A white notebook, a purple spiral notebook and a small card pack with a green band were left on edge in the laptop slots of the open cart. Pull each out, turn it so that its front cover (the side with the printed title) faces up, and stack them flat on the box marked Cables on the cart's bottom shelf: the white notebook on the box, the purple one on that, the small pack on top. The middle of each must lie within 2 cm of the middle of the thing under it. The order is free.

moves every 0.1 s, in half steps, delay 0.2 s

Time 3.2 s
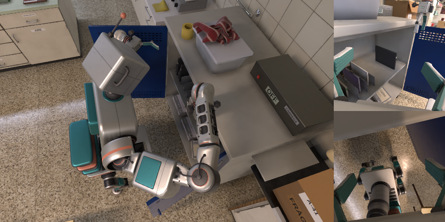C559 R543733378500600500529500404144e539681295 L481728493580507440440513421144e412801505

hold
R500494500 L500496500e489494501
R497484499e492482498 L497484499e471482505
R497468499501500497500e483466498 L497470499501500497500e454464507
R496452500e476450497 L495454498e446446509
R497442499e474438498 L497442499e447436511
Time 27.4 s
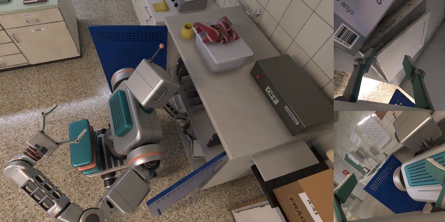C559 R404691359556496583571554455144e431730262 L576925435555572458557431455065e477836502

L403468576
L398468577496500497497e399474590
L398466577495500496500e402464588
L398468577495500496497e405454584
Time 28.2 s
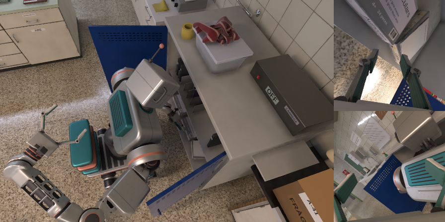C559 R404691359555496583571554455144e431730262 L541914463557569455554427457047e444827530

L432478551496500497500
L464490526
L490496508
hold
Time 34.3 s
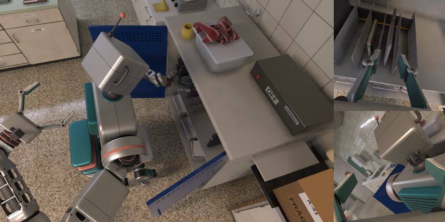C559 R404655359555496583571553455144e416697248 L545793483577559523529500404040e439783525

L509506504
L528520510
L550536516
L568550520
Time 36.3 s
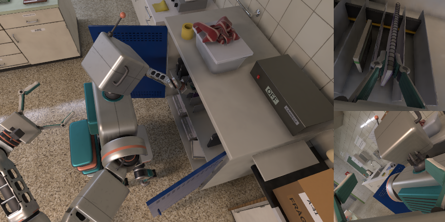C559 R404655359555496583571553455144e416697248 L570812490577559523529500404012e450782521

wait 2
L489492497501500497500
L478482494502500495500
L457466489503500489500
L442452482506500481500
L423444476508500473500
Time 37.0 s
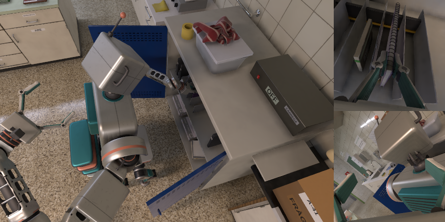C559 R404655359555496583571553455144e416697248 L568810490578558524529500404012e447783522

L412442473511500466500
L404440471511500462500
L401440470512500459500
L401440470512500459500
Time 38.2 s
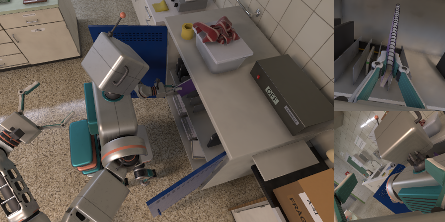C559 R404655359555496583571553455144e416697248 L530787478595512529529500404012e415786525

hold
L476504490492502493500
L448512481482504487500
L416526468470508482500e430482509
L398536465464510481500e415472512
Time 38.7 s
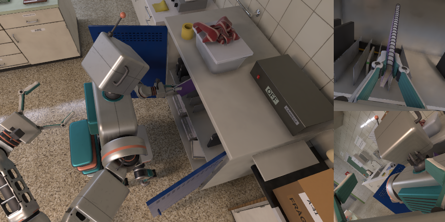C559 R404655359555496583571553455144e416697248 L529787478595511528529497404012e412786525

L389550465459512484500e414460518
L387560469458516486500
L388572475457518489500
L393584479458522494500
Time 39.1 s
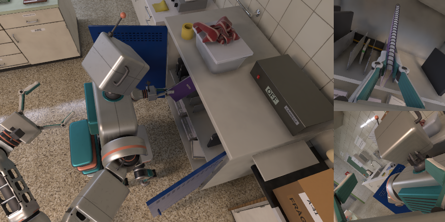C559 R404655359555496583571553455144e416697248 L512794472598506521522474406012e398780528

L401594486458524498500
L410600490460524502500
L423608497462524505500
L434614500463526511500
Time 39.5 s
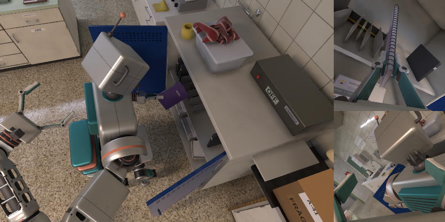C559 R404655359555496583571553455144e416697248 L494808469600506506509451413012e389770532

L450616505465526515500
L465616508465526519500e519490514
L485614510466524521500
L501612511467524523500
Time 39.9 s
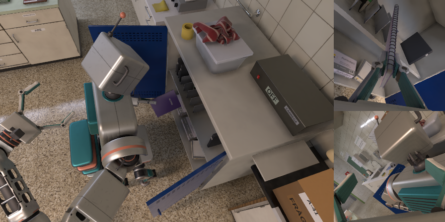C559 R404655359555496583571553455144e416697248 L483827469599512489500434425012e389766534

L519610510468522525500
L537604509467520527500
L558598507469518531500
L577590503469516531500
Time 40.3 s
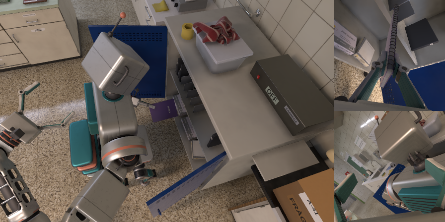C559 R404655359555496583571553455144e416697248 L485849470592523469501419442012e395768535

L595580498469512531500
L611568494471510530500
L622554490473508529500
L630540488473506526500
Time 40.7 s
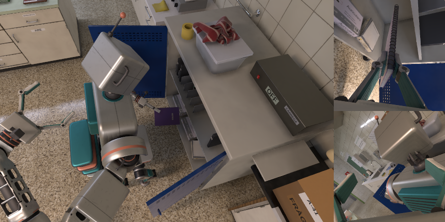C559 R404655359555496583571553455144e416697248 L497862470585532457511411455012e409774534

L633528484476502522500
L631520480478500521500
L617512481480498518500
L598504483484498513500
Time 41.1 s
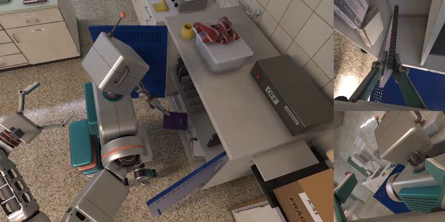C559 R404655359555496583571553455144e416697248 L519869468577538449524408468012e429778531

L563500490
L531498494495500503500
hold
hold
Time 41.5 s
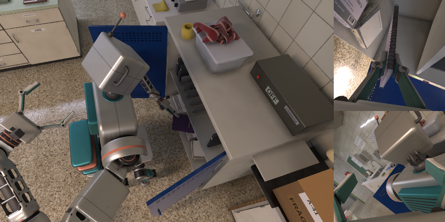C559 R404655359555496583571553455144e416697248 L535871465574540446531408476012e441779528

hold
hold
R501502502 L497504499
R505510502499500503500e508506502 L495518498497500499500e506512503
R511524503e516516507 L491536496e508528507
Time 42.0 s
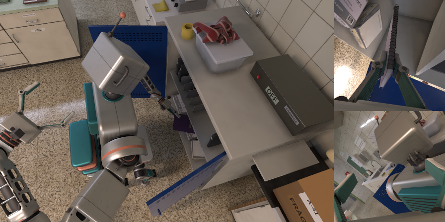C559 R404655359555496583571553455144e416697248 L535871465574540446532408476012e441779528

R514538504499500503500e525530512 L489554497496500502500e511546512
R514552504499500503500e528542514 L489566497e510558510
R506560503499500503500e529546516 L492570498e511562512
R505560502e528548517 L494568497e509564513
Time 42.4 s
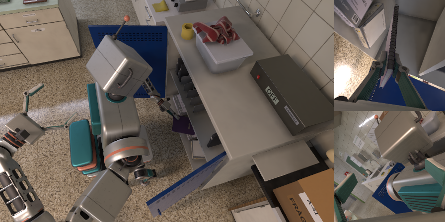C559 R407660360555498583570555454144e420701250 L533879464573540445533409477012e443785529

R505556502e527548520 L497560499e506562515
R503552501e525548520 L498554501497500499500e503558519
R500554500e525548520 L498552501e503558519
R497552499e524548523 L499550498e503558519
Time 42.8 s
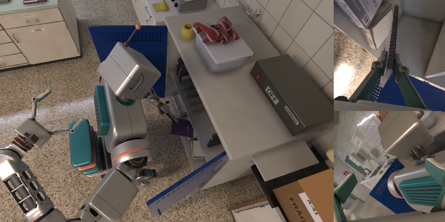C559 R408671360556498583570555454144e424709253 L532892464573541445534409477012e445796531

R498554501e522550524 L500550500e501558518
R496554500e520552523 L503548501e502558517
R492556498e518552524 L505544502500498496500e502556517
R488556495501500497500e515554524 L510540501e503554519
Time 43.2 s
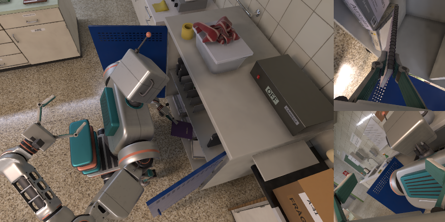C559 R408679361556498583570555454144e428717257 L531900464573541445534409478012e445806534

R486550496e513554527 L514530504500500496500e500550521
R482542496500500496500e506548524 L517514506501500493500e500538521
R484526495 L516498505e501520513
R489512497501500497500
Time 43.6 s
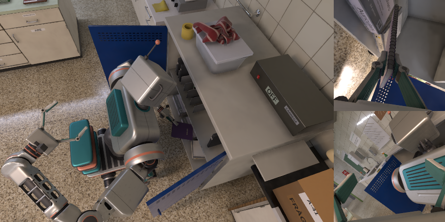C559 R405689360556497583571554454144e431726261 L534906465574540446532408477012e446815537

hold
hold
hold
hold
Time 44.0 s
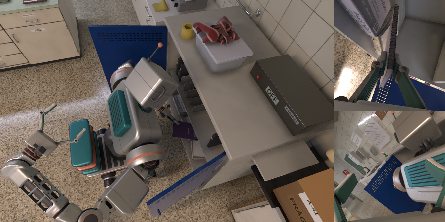C559 R404689359556496583571554455144e430728262 L535905465575539446531408477012e446816538

L519502485498500496500
L540506469
L566510450495502496500
L579514440495500496500
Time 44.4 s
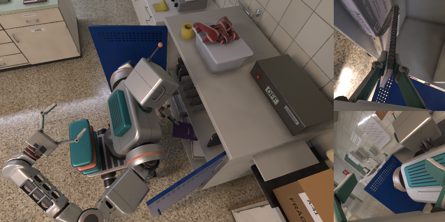C559 R404689359556496583571554455144e430728262 L538906463575538445530407477012e448817537

L587514434494500494500
L590514432494500494500
L590514432496500493500
L590514432496500493500
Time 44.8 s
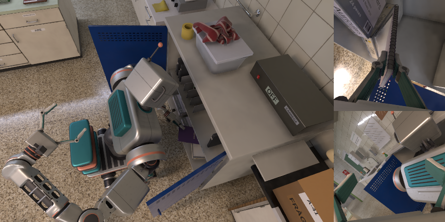C559 R404689359556497583571554455144e430728262 L552908453575535444528406479012e459824528

L589514430496500493500
L590514432494500494500
L589514433494502494500
L586516437494500494500
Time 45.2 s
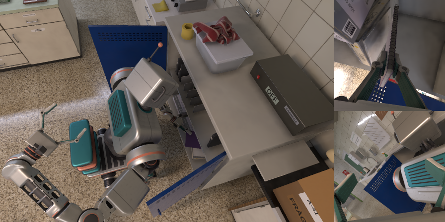C559 R404689359556497583571554455144e430728262 L569911439576530443524405482012e472830515

L570520448
L551526460
L532526475
L521524484500500500534
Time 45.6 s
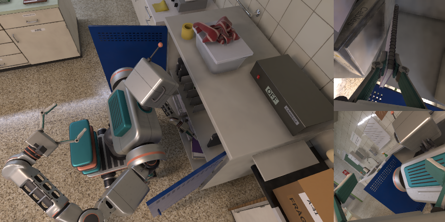C559 R404689359556497583571554455144e430728262 L581915431577528442522404484012e484832499

hold
hold
hold
hold
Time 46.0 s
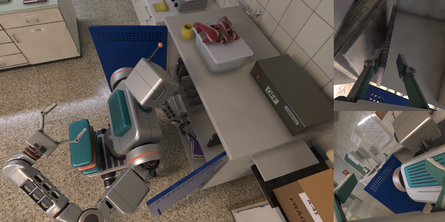C559 R404689359556497583571554455144e430728262 L583917429577527442522404484047e487833492

L500502500
hold
hold
hold
L502510499509500513509
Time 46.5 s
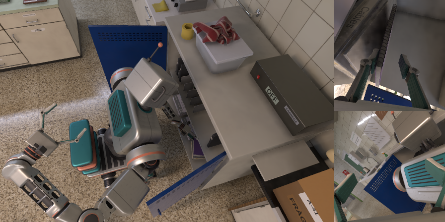C559 R404689359556497583571554455144e430728262 L583917429577527442522404484047e487833491

L504520498518500524516
L506526499526500534500
L503526494529500536521
L503518494527502537500
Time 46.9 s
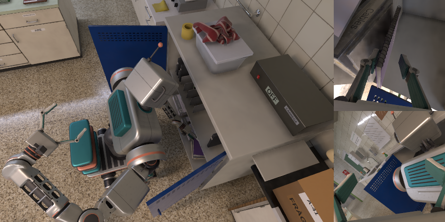C559 R404689359555497583571554455144e430728262 L583921429573543446535410474047e488831495

L500510488524502535525e456534483
L499504498523502533500e454538470
L495506507524500530500
L487504523521498525500
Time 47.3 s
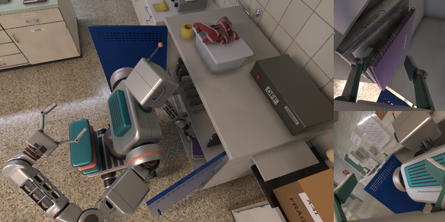C559 R404689359555497583571554455144e430728262 L583922427562561452549421463072e483834494

L471504530
L452504538
L438508545501500502494
L427498554499500498500
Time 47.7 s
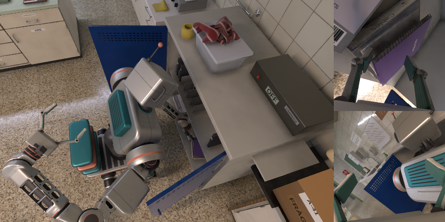C559 R404689359555497583571554455144e430728262 L578923433556572458558431457072e478837495

L414484563498500496490
L403470572
L397464575495500496496e396478596
L396462576
